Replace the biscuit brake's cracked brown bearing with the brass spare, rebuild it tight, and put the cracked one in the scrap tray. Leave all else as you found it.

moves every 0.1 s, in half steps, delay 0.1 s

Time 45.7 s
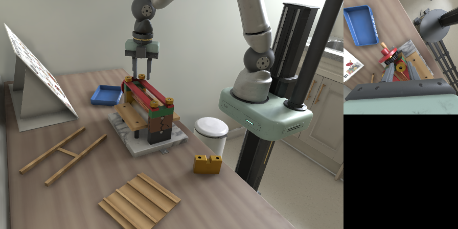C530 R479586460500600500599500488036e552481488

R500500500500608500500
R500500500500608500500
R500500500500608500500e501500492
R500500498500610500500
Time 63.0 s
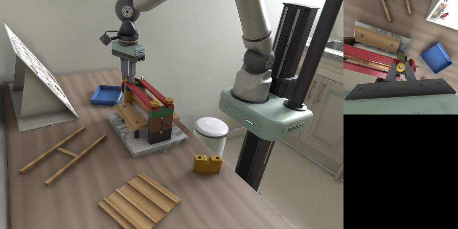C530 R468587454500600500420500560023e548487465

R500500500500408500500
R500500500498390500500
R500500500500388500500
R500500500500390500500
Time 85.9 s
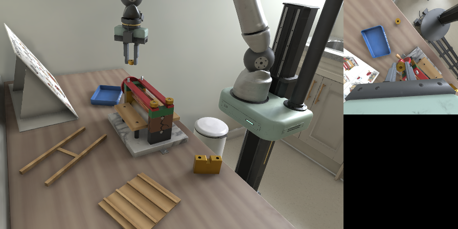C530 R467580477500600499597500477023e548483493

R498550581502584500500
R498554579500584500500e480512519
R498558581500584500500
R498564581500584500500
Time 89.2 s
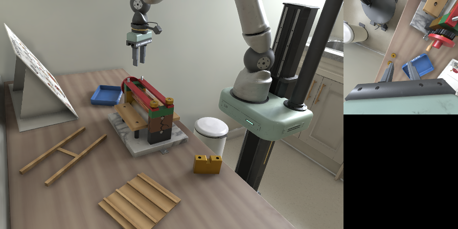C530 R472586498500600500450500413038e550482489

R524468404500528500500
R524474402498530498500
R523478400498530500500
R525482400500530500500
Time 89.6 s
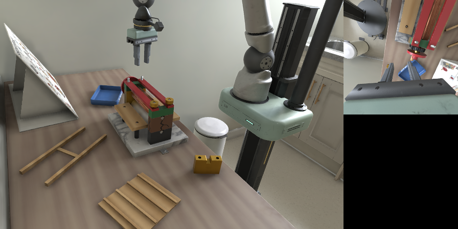C530 R477579476500600500432500426038e558479483

R523486398500530500500
R523490398500530500500
R525492400500530500500
R525496398498530500500
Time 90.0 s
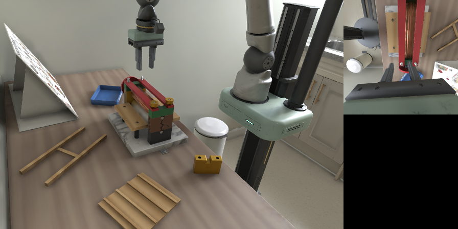C530 R483575454500600500417500444038e562479478

R525500398498532500500
R525502398500532498500
R525506398500530498500
R522508402498528500500
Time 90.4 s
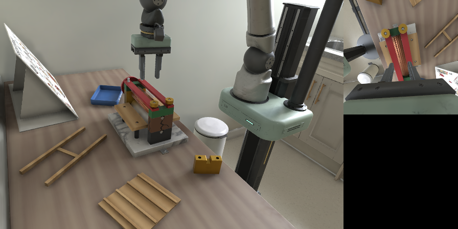C530 R489575431500600500406500465038e561480471

R521512415498526500500
R516518435500520500500e488512473
R509524463500512500500
R502530486
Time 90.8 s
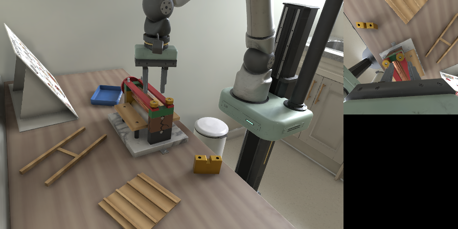C530 R493578413500600500401500483038e559483463

R501538496
R500538500
R500526500
R500512500
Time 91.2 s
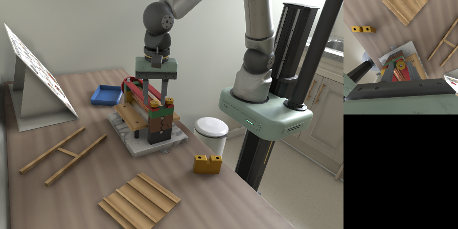C530 R494585411500600500401500485038e557485460

hold
hold
R500500500500500500462
hold
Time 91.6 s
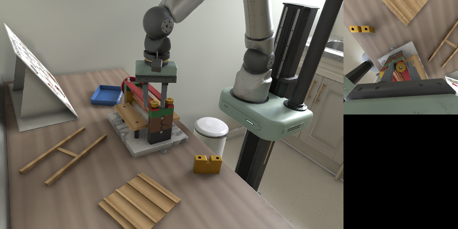C530 R494587411500600500401500485038e556485460

hold
hold
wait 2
R500500500500456500500
R500500500500412500500
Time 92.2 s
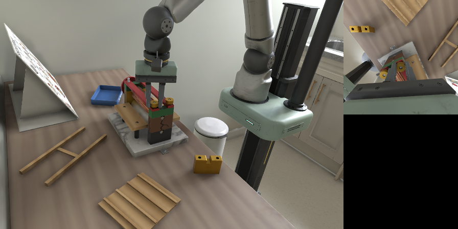C530 R494587411500600500401500485023e556485460

R500500500500396500500
R500500500500394500500
R500500500500394500500
R500500500500396500500
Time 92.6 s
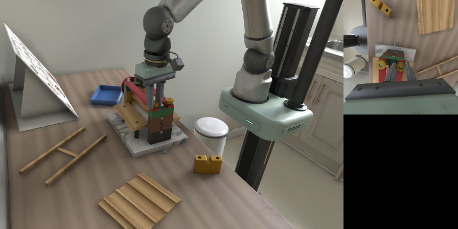C530 R494587411500600500436500423023e554485462

R498500500500396500500
R498500500500396500500
R498500500500396500500
R498500500500396500500
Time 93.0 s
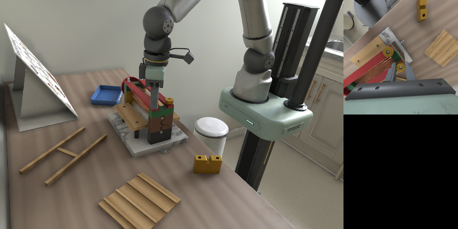C530 R494587411500600500510500401023e551485466

R500500500500396500500e483504522
R500500498500396500500
R500500498500396500500
R500500498500396500500
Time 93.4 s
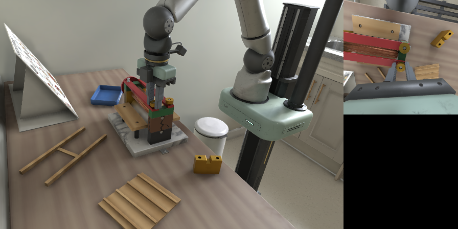C530 R494587411500600500578500438023e548486470

R500500498500394500500
R500500498500396500500
R500500498500396500500
R500500498500396500500
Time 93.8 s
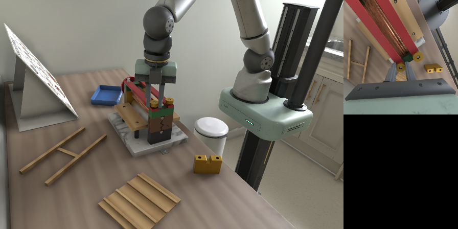C530 R494587411500600500599500512023e544487474

R500500498500396500500
R500500498500396500500
R500500498500394500500e473512526
R500500500500396500500
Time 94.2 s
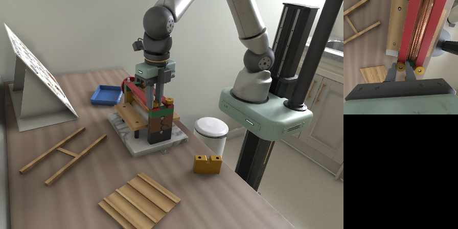C530 R493587411500600500561500580023e540489478

R500500500500396500500
R502500500500402500500
R502500500500430500500
R500500500500462500513
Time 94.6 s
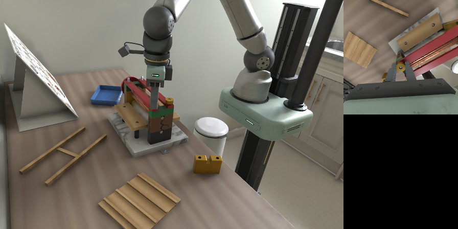C530 R493587411500600500487500599023e535492483

R500500500500484500500
hold
hold
R500500500500508500500
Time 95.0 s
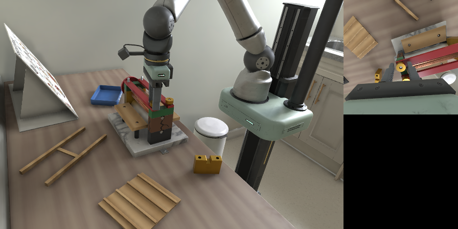C530 R493587411500600500469500595036e533493484

R500500500500548500500
R500500500500588500500
R502500500500606500500
R500500500500610500500
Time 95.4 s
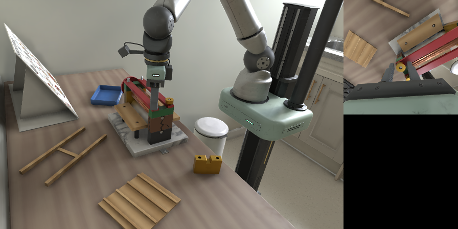C530 R493587411500600500504500600036e536491482

R500500500500608500500
R500500500500608500500
R500500500500610500500
R500498500500610500500
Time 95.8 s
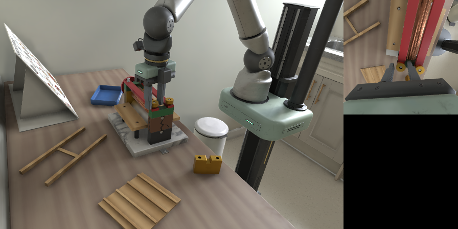C530 R494587411500600500576500564036e542488476

R500500500500608500500
R500500500500608500500e514496486
R500500500500610500500
R500500500500610500500
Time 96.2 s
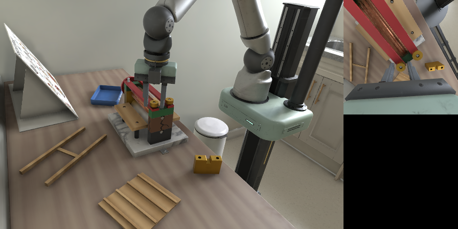C530 R494587411500600500599500486036e546487472

R502500500500608500500
R500500500500608500500
R500500500498608500500
R500500500498610500500
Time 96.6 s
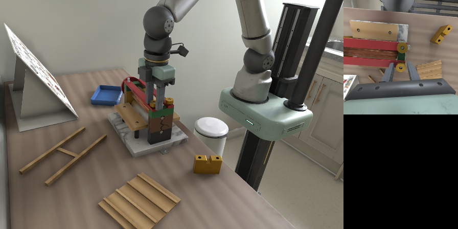C530 R494587411500600500556500417036e549486468

R500500500500610500500
R500500500500608500500
R500500500500608500500
R500500500500610500500
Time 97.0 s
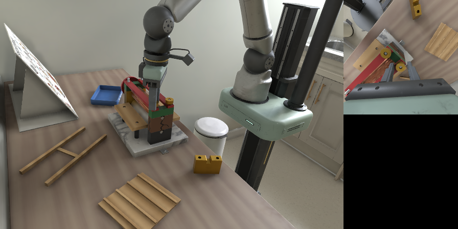C530 R494587411500600500477500403036e553485464

R500500500500610500500
R500500500500608500500
R500500500500608500500
R500500500500608500500e507500491
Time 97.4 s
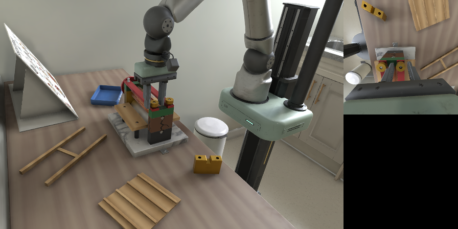C530 R494587411500600500412500452036e556485461

R500500500500610500500
R500500500498604500500
R500500498500572500500
R500500500500538500500
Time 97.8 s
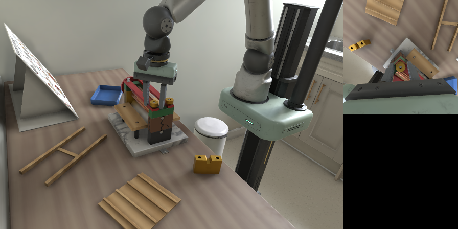C530 R494587411500600500405500531036e558485458

R500500500500516500500
hold
hold
R500500500500498500464
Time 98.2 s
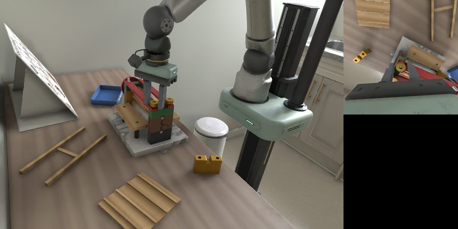C530 R494587411500600500412500548036e559485457

hold
R500500500500500500500
hold
hold
hold
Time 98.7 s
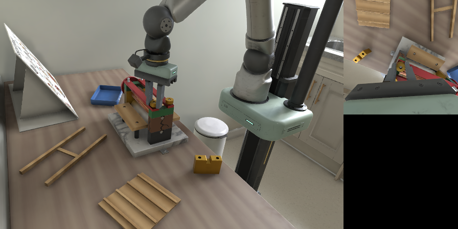C530 R494587411500600500412500548023e559485457

R500500500500454500500
R500500500500408500500
R500500500500392500500
R500500500500390500500
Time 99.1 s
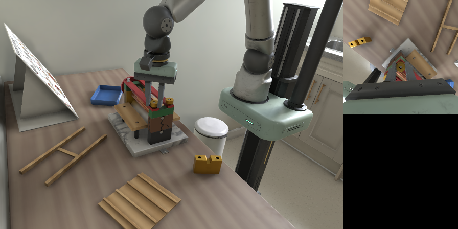C530 R494587411500600500400500505023e558485458

R500500500500390500500
R500500500500390500500
R500500500500390500500
R500500500500392500500
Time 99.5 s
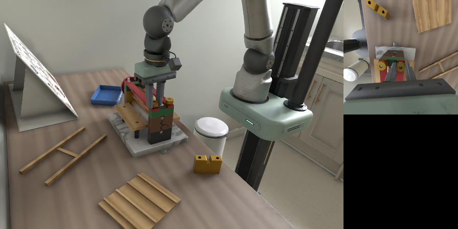C530 R494586411500600500430500429023e555485462

R500500500500392500500
R500500500500390500500
R500500500500390500500
R500500500500390500500
